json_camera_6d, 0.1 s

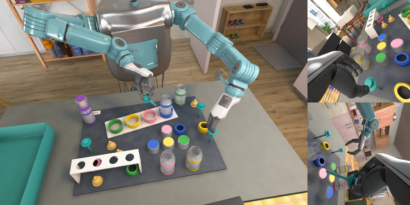R -30 -27 747, 10 98 18, 87 1 -50, 9, tips 15 30 124, 16 63 126, 6 44 69. L 237 83 728, 5 69 72, 64 -57 51, 37, tips 15 -21 124, 21 -73 125, 4 -73 125. Base. Camera 734, -5 -69 -72
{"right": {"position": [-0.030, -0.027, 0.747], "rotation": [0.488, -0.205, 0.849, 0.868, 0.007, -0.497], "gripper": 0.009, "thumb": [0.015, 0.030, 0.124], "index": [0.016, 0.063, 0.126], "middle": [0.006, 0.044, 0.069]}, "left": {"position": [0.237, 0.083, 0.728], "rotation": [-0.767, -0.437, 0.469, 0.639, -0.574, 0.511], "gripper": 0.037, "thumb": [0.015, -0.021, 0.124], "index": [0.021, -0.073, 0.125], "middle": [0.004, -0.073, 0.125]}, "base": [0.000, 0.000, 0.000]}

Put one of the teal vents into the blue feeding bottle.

{"right": {"position": [-0.010, -0.049, 0.754], "rotation": [0.364, -0.131, 0.922, 0.925, -0.068, -0.375], "gripper": 0.000, "thumb": [0.015, 0.034, 0.124], "index": [0.016, 0.058, 0.125], "middle": [0.006, 0.044, 0.069]}, "left": {"position": [0.237, 0.084, 0.728], "rotation": [-0.768, -0.437, 0.469, 0.639, -0.575, 0.511], "gripper": 0.036, "thumb": [0.015, -0.021, 0.124], "index": [0.021, -0.073, 0.125], "middle": [0.004, -0.073, 0.125]}, "base": [0.000, 0.000, 0.000]}
